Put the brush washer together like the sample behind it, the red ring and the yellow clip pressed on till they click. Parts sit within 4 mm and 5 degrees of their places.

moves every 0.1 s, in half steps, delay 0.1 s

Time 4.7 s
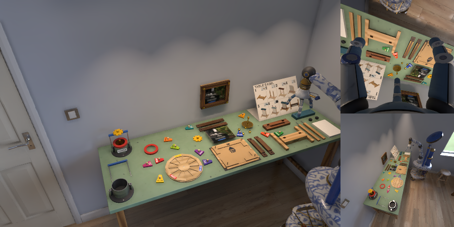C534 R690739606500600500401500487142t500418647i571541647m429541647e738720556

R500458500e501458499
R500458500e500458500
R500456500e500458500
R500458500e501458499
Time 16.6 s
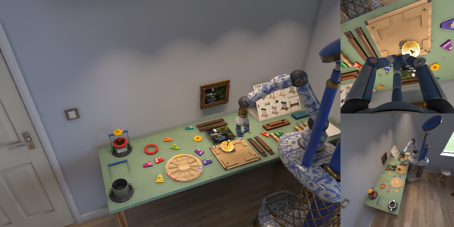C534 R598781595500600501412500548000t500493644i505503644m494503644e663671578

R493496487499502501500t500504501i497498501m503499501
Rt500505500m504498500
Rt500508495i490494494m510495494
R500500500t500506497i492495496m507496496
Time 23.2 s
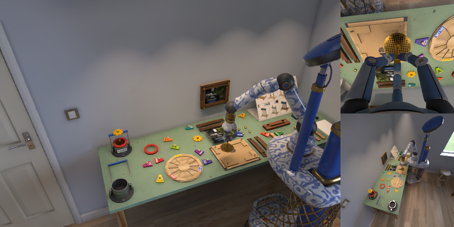C534 R575781583499600500404499528009t500488646i510506646m488507646e641672571

Ri475487482m526483480 B500536499
B500539500
B500540500
B500542500
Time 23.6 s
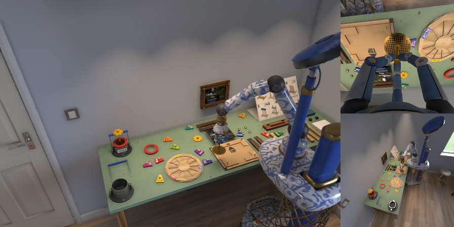C534 R559780577499600500404499528009t500488646i510506646m488507646e626672566

B500543500
B500544500
B500546500
B500547500
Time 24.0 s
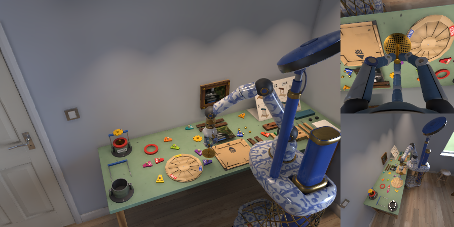C534 R541781571499600500404499528009t500488646i510506646m488507646e608672559

B500548500
B500549499
B500549499
B500549500
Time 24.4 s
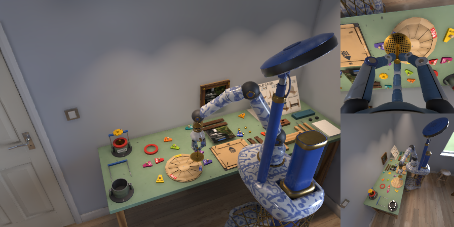C534 R521780564499600500404499528009t500488646i510506646m488507646e588672552

B500551500
B500551500
B500550500
B500550500
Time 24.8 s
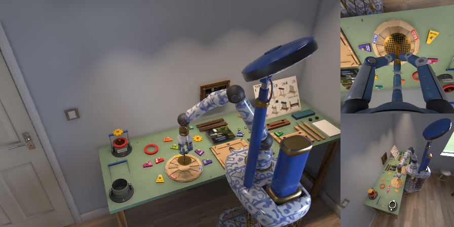C534 R500781557499600500404499529009t500488646i510506646m488507646e567672545

B500551500
B500550500
B500549499
B500548499
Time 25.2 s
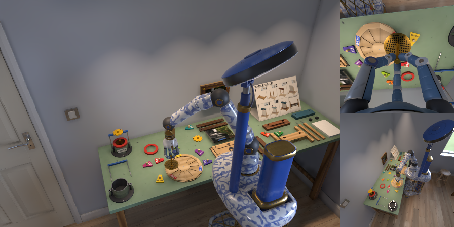C534 R479781549499600500404499529009t500488646i510506646m488507646e546672537

Rt499518490i478489485m523484483 B500548500
Rt499515492i481491488m520486486 B500548500
Rt499517490i478489485m523485483 B500546500
Rt499519489i476488483m525483481 B500545500
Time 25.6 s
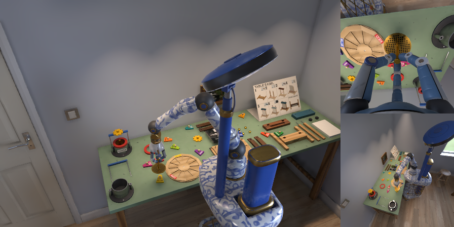C534 R459781542499600500404499529009t500488646i510506646m488507646e526672530

Rt499520488i475487482m526483480 B500543500
Rt499520488 B500542500
Rt499515492i481491488m520486486 B500540500
Rt499514492i482491489m519487487 B500538500
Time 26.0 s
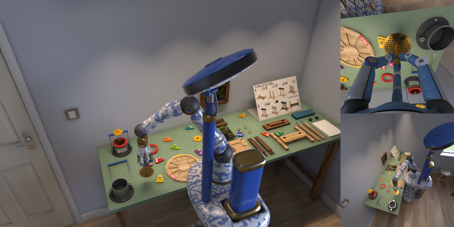C534 R441781536499600500404499529009t500488646i510506646m488507646e508672524

Rt499515492i481490488m521486486 B500536500
Rt499518490i478489485m523485483 B500535499
Rt499520489i476488483m525484481 B500533499
Rt499521488i475487482m526483480 B500531500
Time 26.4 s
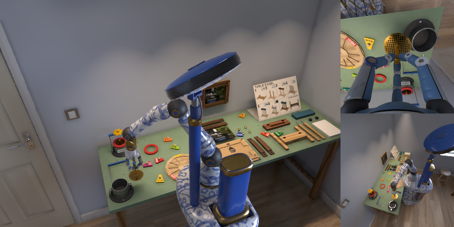C534 R425781531499600500404499529010t500488646i510506646m488507646e492672519

Rt499520488 B500529500
Rt499515492i482490488m520486486 B500526500
Rt499514493i482491489m519487487 B500523500
Rt499514492 B500521500
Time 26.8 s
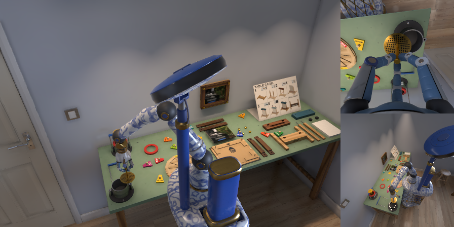C534 R413781526499600500404499529009t500488646i510506646m488507646e480672514

Rt499515492 B500519500
Rt499516492i481490488m521486486 B500516500
Rt499518490i479489485m523485483 B500513500
Rt499520488i476487483m526484481 B500511500
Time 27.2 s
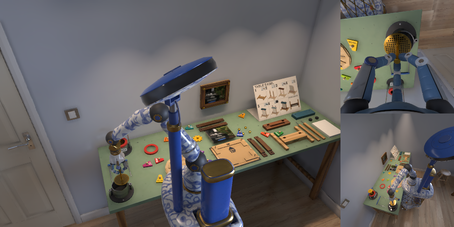C534 R405781524499600500404499529010t500488646i510506646m488507646e472672512

Rt499521488i475487482m527483480 B500509500
Rt499521488 B500506500
Rt499515492i482491488m520487486
Rt499514492i483491489m520487487
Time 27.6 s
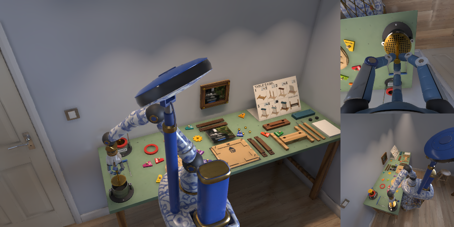C534 R401781522499600500404499529009t500488646i510506646m488507646e469672510

Rt499514492
Rt499515492
Rt499515492
Rt499515492
Rt499515492
Rt499515492
Rt499515492
Rt499515492
Rt499515492m520487486
R500510503t499515492
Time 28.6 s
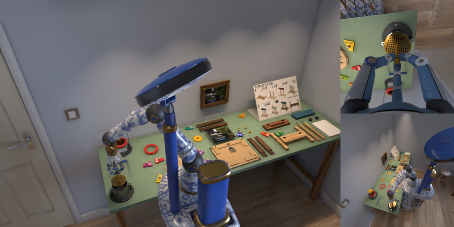C534 R402781522499600500404499529010t500488646i510506646m488507647e469672510

R497530506503502497500t499515492
R496540507t499515492
R496542504504502499500t499515492
R498540504t499516491i482490488m521486485
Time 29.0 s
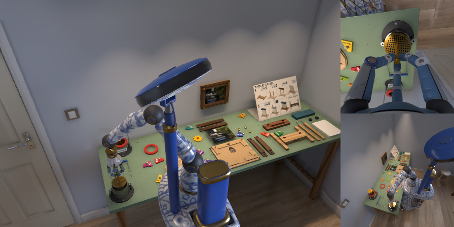C534 R401786523501600501405500530010t500488646i510506646m488507647e465674511

R500540503t498516491
R501544501t499515492i483491490m521487486
R500550500t498515492
R500546500t498517491i481490488m523486484
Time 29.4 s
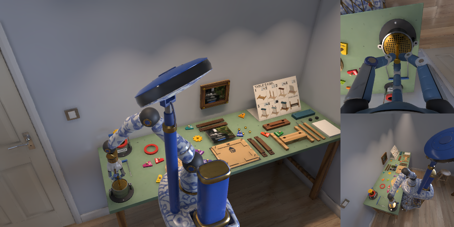C534 R401795524501600503405500530010t500488646i510506646m488507647e460678511

R500536500t498519489i478488484m525484481
R501524501t498521488i476487483m527483479
R500518500t498515492i483491489m520487486
R500512500t498515492i483491490
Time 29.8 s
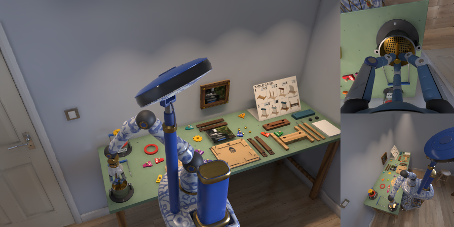C534 R401804524501600503405500530009t500488646i510506646m488507646e455682512

Rt498515492
Rt498516491i482490488m522486485
Rt498518490i479489486m524485483
Rt498519489i478488485m525484481
Rt499509496i489494494m513492493
R500500500t500499500i500500501m500500501
Rt500499500i501501500m499500500
R500498500t500498500i501501500m499501500
R501484501t500498499i502501499m499501499
